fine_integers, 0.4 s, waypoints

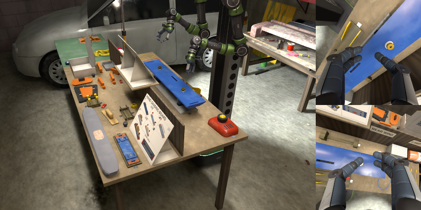R 409 -220 380, 63 -5 -78, 25 -93 26, 23, tips 0 -21 145, 12 19 146, -12 19 146. L 340 170 237, 0 -1 -100, 81 59 0, 29, tips 0 23 145, 12 -22 147, -12 -22 147. Base. Camera 1311 1787 1154, -33 -77 -54, -91 40 -1
40936,-22009,37968,27695,4931,9641,2262,0,-2051,14510,1152,1907,14606,-1151,1936,14638,33962,16965,23723,14207,27960,-58,2854,0,2344,14510,1151,-2222,14667,-1152,-2218,14653,0,0,0

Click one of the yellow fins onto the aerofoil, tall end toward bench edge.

38171,-10947,34968,26845,11063,9561,2277,0,-2075,14517,1152,1941,14617,-1151,1892,14633,31711,24738,21723,10823,29472,-19,2871,0,2284,14518,1152,-2168,14657,-1152,-2230,14647,7,-55,0
